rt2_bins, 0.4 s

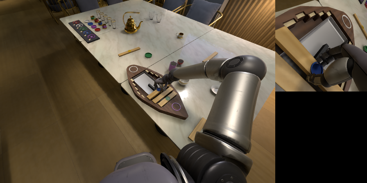R 514 -279 62, -16 -6 -99, 89 42 -17, 28, tips 14 18 106, 18 59 105, 3 58 105, -8 34 55. Base. Head -15 55. Camera 121 -21 674, 55 -15 -82, -26 -97 0

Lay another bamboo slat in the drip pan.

0 129 128 121 128 128 128 214 128 128 128 128 128 128 128 128 128 128 128 128 128 128 128 128 128
